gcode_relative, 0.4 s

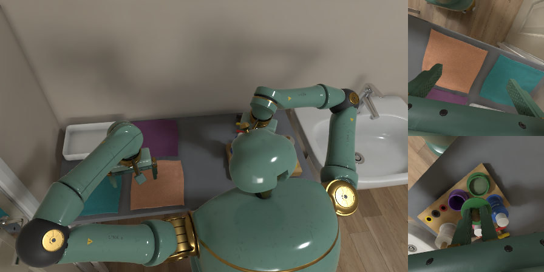R 414 -98 172, 0 -1 -100, 55 84 0, 15. L 360 313 181, 0 0 -100, 0 100 0, 110. Base. Camera -128 279 996, 58 -21 -79, -27 -96 6

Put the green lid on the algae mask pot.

T1 G91 G1 X-8.6 Y15.5 Z-46.9 A0.3 B-0.2 C5.9 S12.0
